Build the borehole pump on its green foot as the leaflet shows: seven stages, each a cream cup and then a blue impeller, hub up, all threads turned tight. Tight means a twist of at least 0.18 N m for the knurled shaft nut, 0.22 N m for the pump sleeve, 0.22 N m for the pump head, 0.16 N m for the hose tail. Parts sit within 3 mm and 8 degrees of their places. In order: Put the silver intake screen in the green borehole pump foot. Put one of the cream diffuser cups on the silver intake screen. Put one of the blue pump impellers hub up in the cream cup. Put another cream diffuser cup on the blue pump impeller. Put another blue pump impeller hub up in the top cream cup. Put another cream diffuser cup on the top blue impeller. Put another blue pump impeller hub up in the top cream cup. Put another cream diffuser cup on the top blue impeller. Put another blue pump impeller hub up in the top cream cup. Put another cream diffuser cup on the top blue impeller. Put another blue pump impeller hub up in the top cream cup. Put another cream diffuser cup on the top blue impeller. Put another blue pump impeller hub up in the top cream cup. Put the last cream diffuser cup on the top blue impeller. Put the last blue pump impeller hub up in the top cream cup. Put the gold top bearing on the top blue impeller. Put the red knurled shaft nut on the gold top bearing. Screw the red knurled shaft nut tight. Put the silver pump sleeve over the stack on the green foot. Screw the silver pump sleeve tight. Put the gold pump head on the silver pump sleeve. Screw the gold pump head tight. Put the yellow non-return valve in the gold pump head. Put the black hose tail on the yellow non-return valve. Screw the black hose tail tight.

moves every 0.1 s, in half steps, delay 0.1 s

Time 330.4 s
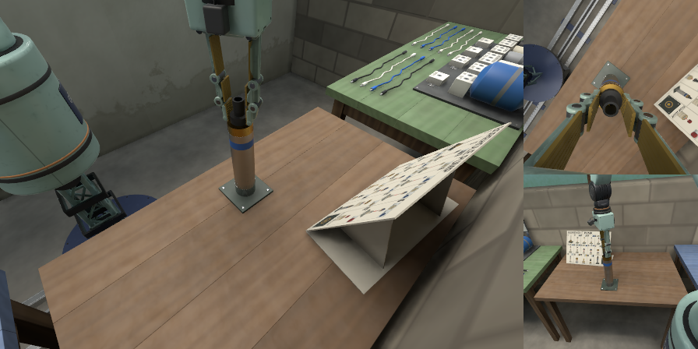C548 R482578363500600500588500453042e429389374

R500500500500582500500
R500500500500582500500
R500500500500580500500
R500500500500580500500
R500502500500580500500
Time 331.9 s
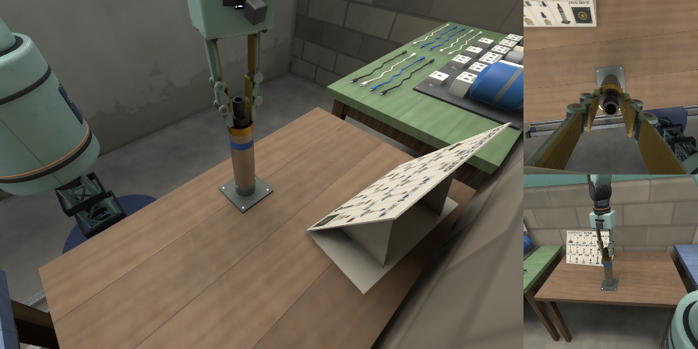C548 R482578362500600500408500461042e429389374

R500502500500582500500
R501500502500580500500
R501500502500580500500
R500500500500580500500
R500500500500580500500
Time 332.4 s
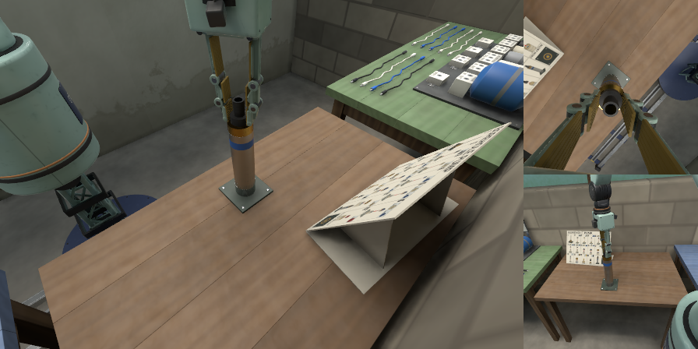C548 R482579362500600500407500538042e429389374

R500500500500580500500
R501500502500580500500
R501500502500580500500
R500500500500580500500
R500502500500580500500
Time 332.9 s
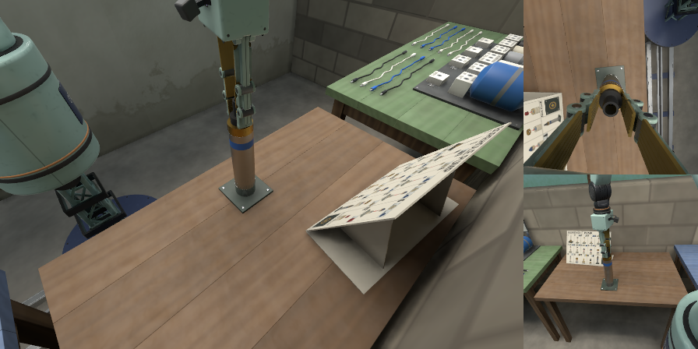C548 R482579362500600500467500594042e429389374

R500502500500570500513
R500500500500540500500
hold
R500500500500500500500
hold
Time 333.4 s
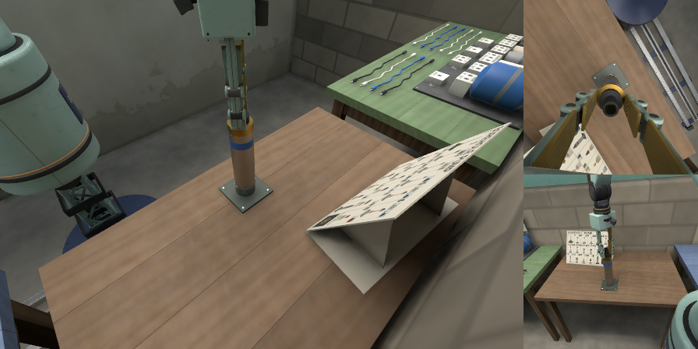C548 R482579362500600500500500600055e429389374

hold
R500500500500466500500
R500500500500430500500
R500500500500418500500
R500500500500420500500
R500500500500420500500
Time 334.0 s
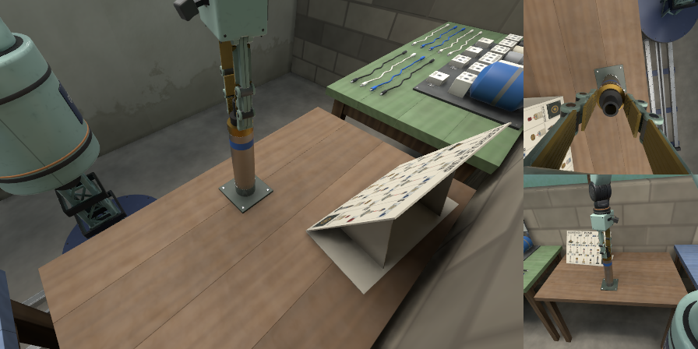C548 R482579362500600500452500588055e429389374

R500500500500420500500
R500500500500420500500
R500500500500420500500
R500500500500420500500
R500500500500420500500
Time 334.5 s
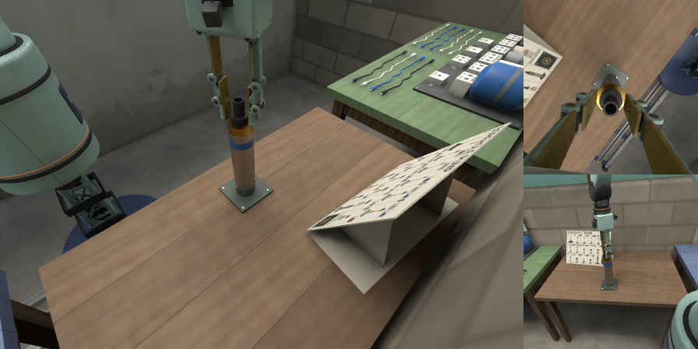C548 R482579362500600500405500530055e429389374

R500500500500420500500
R500500500500420500500
R500500500500420500500
R500500500500420500500
R500500500500420500500
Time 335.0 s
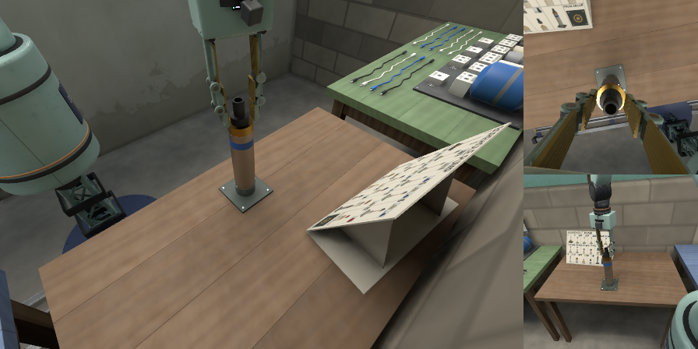C548 R482579362500600500411500454055e429389374

R500500500500420500500
R500500500500420500500
R500500500498420501500
R500500500498420501500
R500500500500420500500
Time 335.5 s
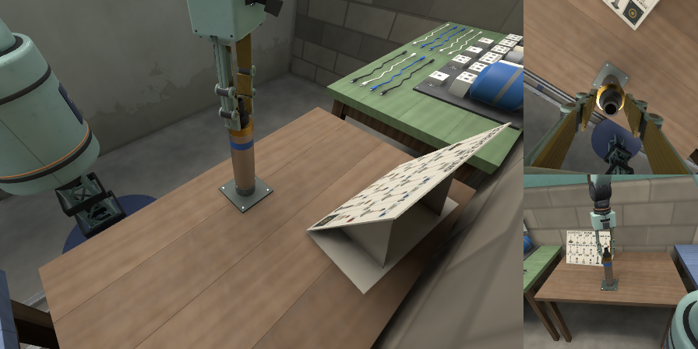C548 R482579362500600500469500405055e429389374

R500500500500420500500
R500500500500426500500
R500500500500456500500
R499500498500486500500
R500500500
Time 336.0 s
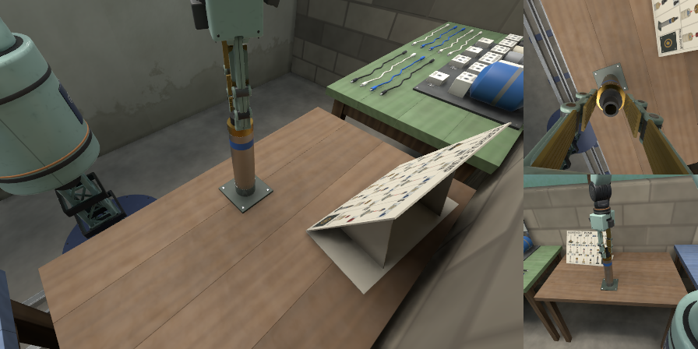C548 R482579362500600500527500404055e429389374

R501500502500502500478
hold
hold
hold
hold
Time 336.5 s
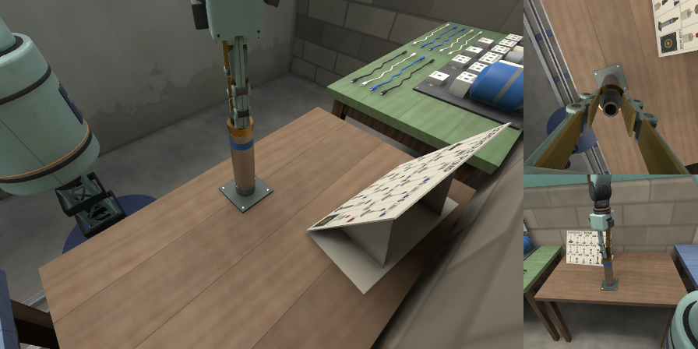C548 R482579362500600500526500404042e429389374

hold
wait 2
R500500500500534500500
R500500500500568500500
R500500500500580500500
R500500500500580500500
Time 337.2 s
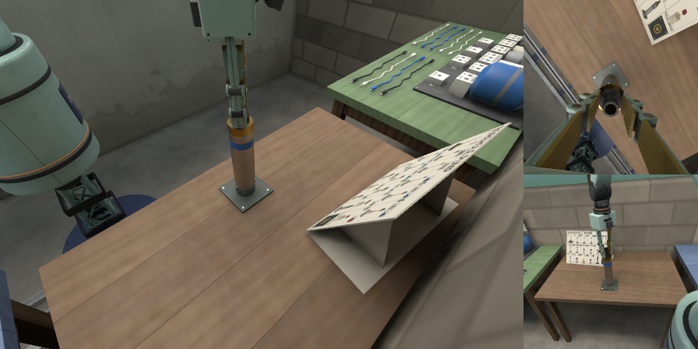C548 R482579362500600500494500400042e429389374

R500500500500580500500
R500500500500580500500
R498500501500580500500
R498500501500580500500
R500500500500580500500
